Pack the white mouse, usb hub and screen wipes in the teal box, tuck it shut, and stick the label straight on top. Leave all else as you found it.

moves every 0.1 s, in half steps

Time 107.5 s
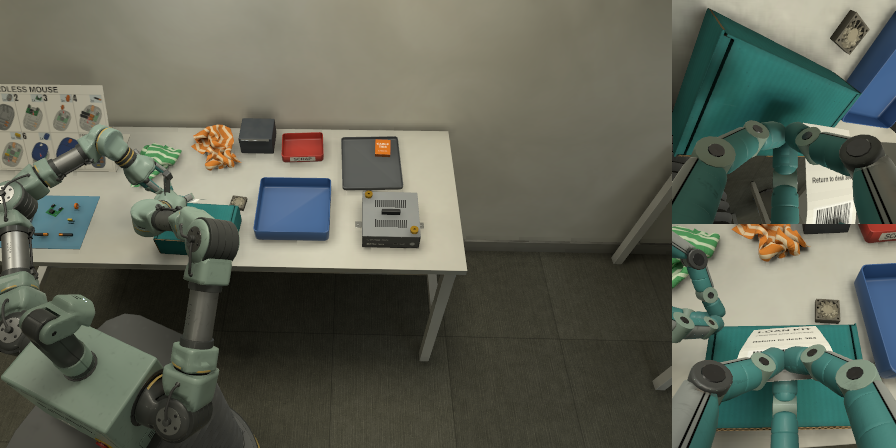C553 R385797499507564576583538459000t500494647i507503646m493505646e430729413 L366809518550587496550475583000t500509647i506497647m493497647e286766472

hold
hold
R501500497 L501498495
R504514507 L501510495
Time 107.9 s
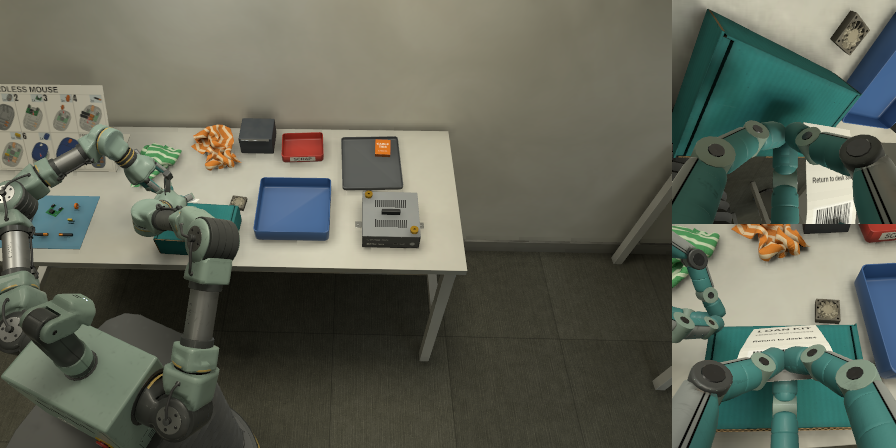C553 R385797499507564576583538459000t500494647i507503646m493505646e430729413 L366809518550587496550475583000t500509647i506497647m493497647e285766472

R506536518 L500526493
R505556520 L500538493
R502570515 L502540492
R501574502 L502530492
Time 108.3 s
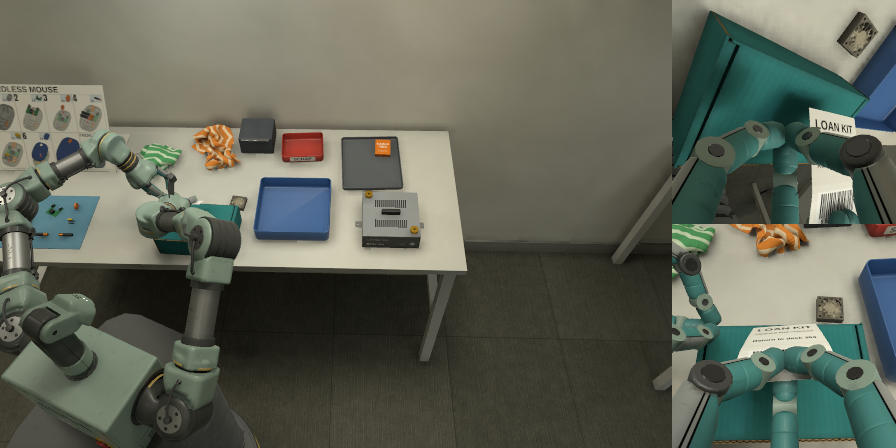C553 R385804502507565576583538459000t500494647i507503646m493505646e430734417 L366814517550587496550475583000t500509647i506497647m493497647e285769472

R501570490
R499562475
R498554466
R499552463
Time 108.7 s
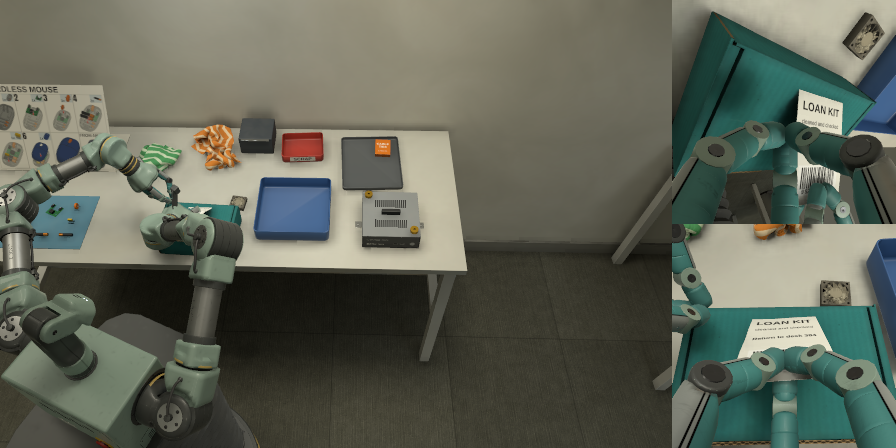C553 R385815500507564576583538459000t500494647i507503646m493505646e430739420 L366816517550587496550475583000t500509647i506497647m493497647e284770472

R498552466
R498552473e493526516
R499546479
R499534487
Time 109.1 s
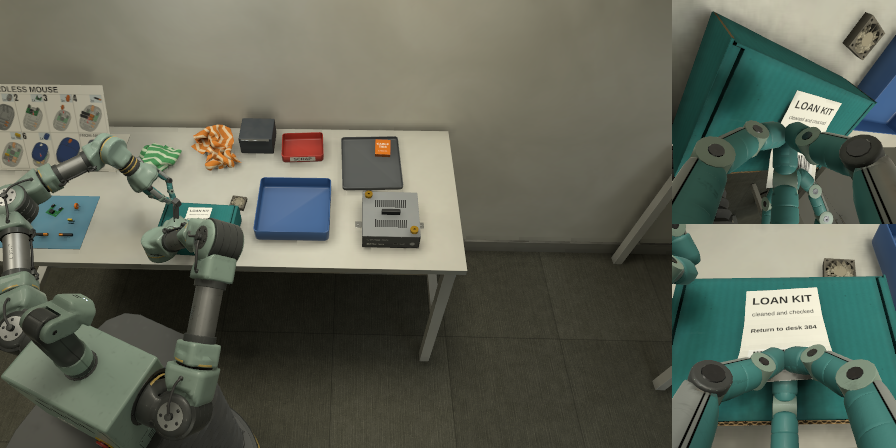C553 R385823495507564576583538459000t500494647i507503646m493505646e429742422 L366816517550587496550475583000t500509647i506497647m493497647e284770472

hold
hold
hold
hold
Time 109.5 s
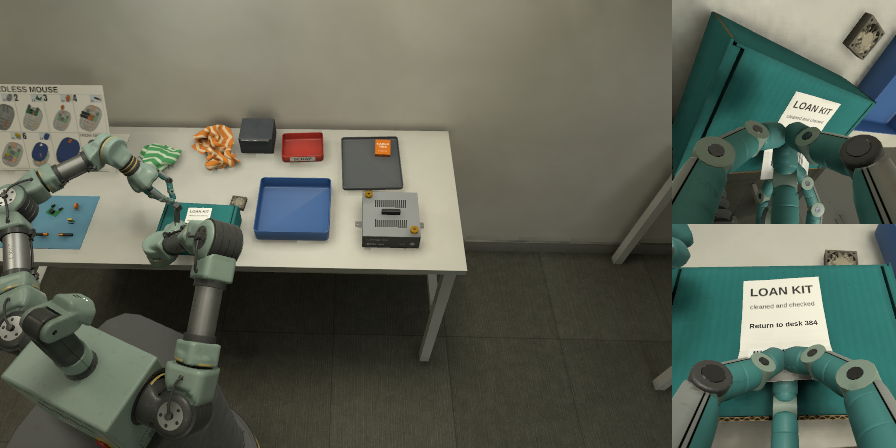C553 R385825495507564576583538459000t500494647i507503646m493505646e429744423 L366816517550587496550475583000t500509647i506497647m493497647e284770472

hold
L519504496
L538512494
L568524492
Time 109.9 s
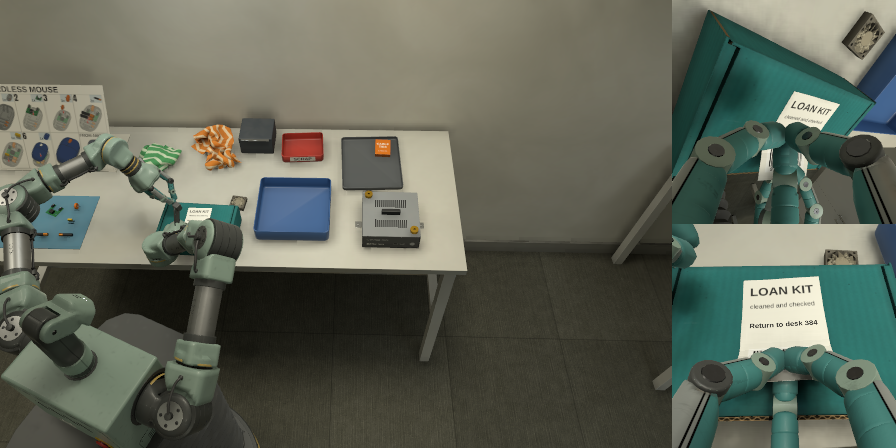C553 R385825495508564576583538459000t500494647i507503646m493505646e429744423 L368817517550587496550475583000t500509647i506497647m493497647e285770473

L586530493
L593534491
L585532491
L565528492
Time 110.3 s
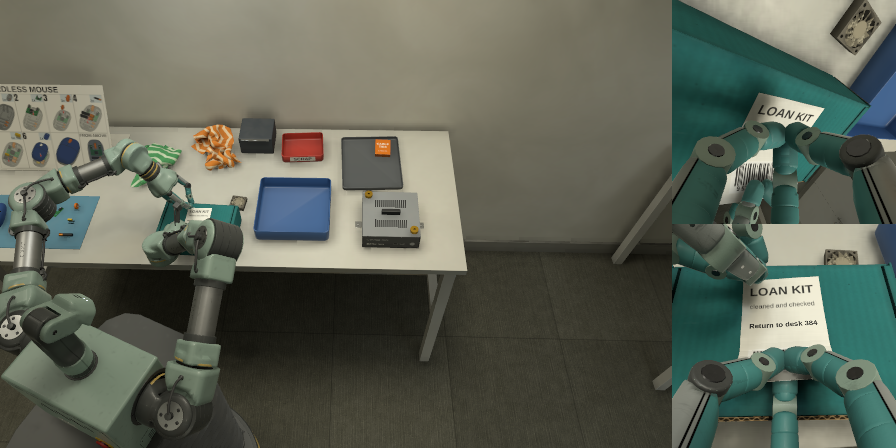C553 R385825495507564576583538459000t500494647i507503646m493505646e429744423 L381822516550587496550475583000t500509647i506497647m493497647e295773476

L543524493
L526522496
L516520495
L511520496
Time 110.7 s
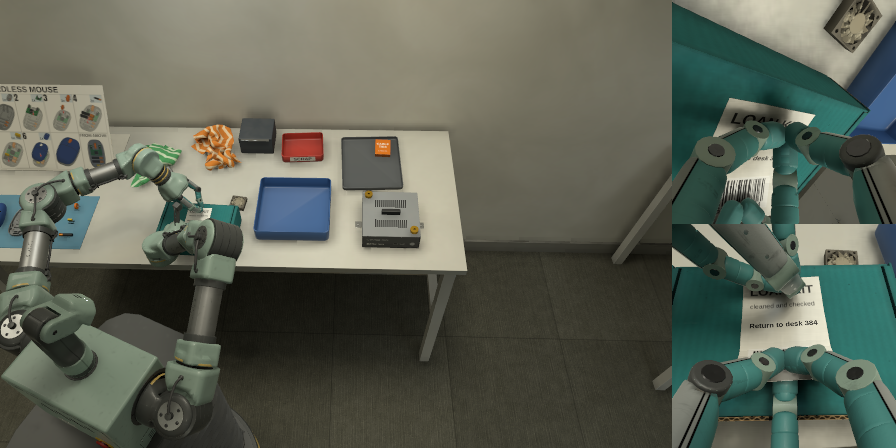C553 R385825495507564576583538459000t500494647i507503646m493505646e429744423 L387826516550587496550475583000t500509647i506497647m493497647e300775477

L507518496
L505512497
Rt500505498i495497497m505496497
R501496497t500502499i498499499m502498499 Li496502498m505503497
